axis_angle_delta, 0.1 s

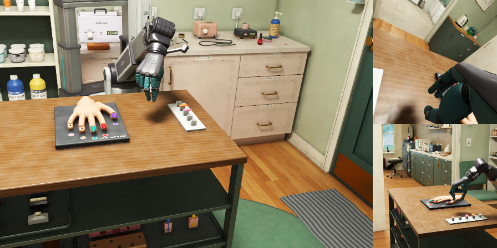R 645 -228 91, 4 -5 -100, 58 -81 7, 23, tips 14 28 122, 24 66 123, 7 67 123, -8 31 78, -18 32 70. Camera 1547 -851 524, -68 59 -44, 63 78 6

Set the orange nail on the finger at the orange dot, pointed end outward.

position: 0.1 4.6 -0.8; rotation: 0.15 0.06 0.99 9.6; thumb: 0.0 0.0 0.0; index: 0.0 -0.1 0.0; ring: 0.0 0.0 0.0; little: 0.0 0.0 0.0
